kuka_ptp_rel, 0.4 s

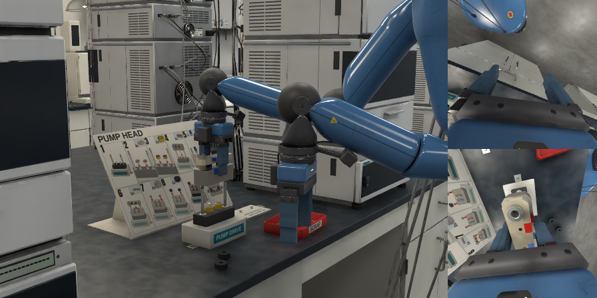R joints -14 28 80 0 -108 -59, 583 -95 188, 0 0 -100, -95 30 0, 46. L joints 21 -23 138 0 -115 -21, 265 287 182, 0 0 -100, 0 100 0, 94. Torso joints 791. Base. Camera 16 1274 506, 36 -92 -18, -93 -37 0

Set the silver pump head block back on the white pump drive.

R: PTP_REL {A1 -0.06, A2 -0.58, A3 -2.68, A4 0.00, A5 3.25, A6 0.07}
R: GRIP(36.0)
